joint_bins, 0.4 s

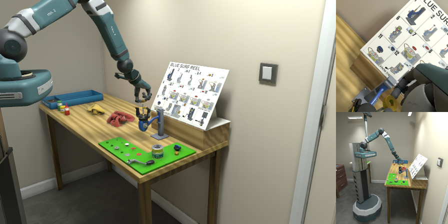R joints -33 48 106 -11 0, 536 332 1021, 0 0 -100, 84 55 0, 10, tips 18 29 107, 18 64 108, 6 44 67. Torso joints 852. Base. Camera 419 -990 1391, 17 94 -30, 98 -18 0

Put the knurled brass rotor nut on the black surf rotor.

128 135 125 124 126 21 128 128 128 128 128 128 128 128 128 128 128 128 128
